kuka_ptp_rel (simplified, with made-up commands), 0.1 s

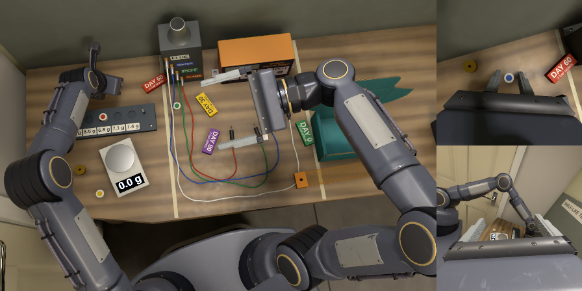R joints -9 -3 -15 111 61 80 47, 365 -97 1231, 11 98 -17, 91 -3 42, 110. L joints -4 58 -1 68 -9 33 154, 685 110 858, 37 -25 -89, -54 -84 1, 38. Torso joints 501. Base. Camera 109 -14 1965, 26 -9 -96, -32 -95 0

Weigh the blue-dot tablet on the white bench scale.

L: GRIP(17.5)
